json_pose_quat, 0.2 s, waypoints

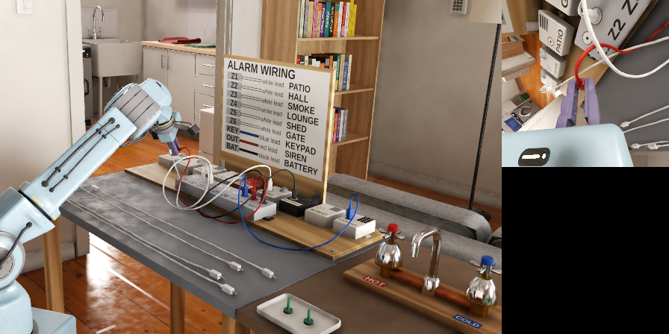R 760 -84 913, 49 -14 -86, -87 -13 -47, 11. Base. Camera -759 -726 1344, 93 25 -28, 27 -96 4
{"arm": {"position": [0.760, -0.084, 0.913], "rotation": [0.117, -0.713, 0.650, -0.237], "gripper": 0.011}, "base": [0.000, 0.000, 0.000]}

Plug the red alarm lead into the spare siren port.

{"arm": {"position": [0.741, -0.160, 0.916], "rotation": [-0.009, -0.778, 0.511, -0.365], "gripper": 0.000}}
